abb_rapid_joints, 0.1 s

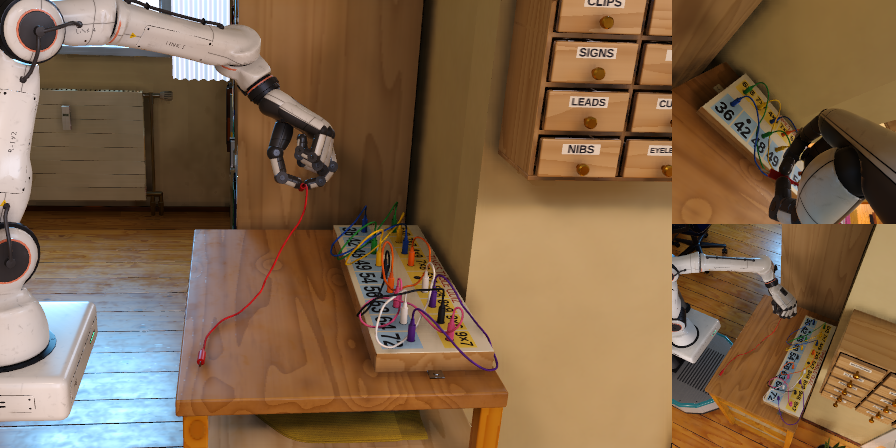R joints -38 7 98 -60 71 28, 576 239 946, -2 -31 -95, 100 -1 -1, 0, tips 25 54 154, 28 79 157, 10 64 89, -14 61 79, -31 59 72. Torso joints 332. Base. Camera 454 -1250 1438, 12 93 -35, 99 -11 5
MoveAbsJ [-37.7,6.8,97.7,-59.9,71.2,28.2], vmax, fine, tool0;
g_MoveTo 0.0;
Set_thumb [24.8,53.9,154.3];
Set_index [27.7,78.6,156.6];
Set_middle [9.5,63.9,89.4];
Set_ring [-14.0,61.2,79.0];
Set_little [-31.3,59.3,72.1];
Set_torso [332.0];
Set_base [0.0,0.0,0.0];

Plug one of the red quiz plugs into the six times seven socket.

MoveAbsJ [-35.6,12.8,92.3,-67.1,74.4,24.0], vmax, fine, tool0;
Set_thumb [26.3,66.1,148.0];
Set_index [28.5,66.3,149.7];
Set_ring [-14.2,61.6,78.7];
Set_little [-30.4,58.4,72.2];
Set_base [-0.1,0.1,0.0];
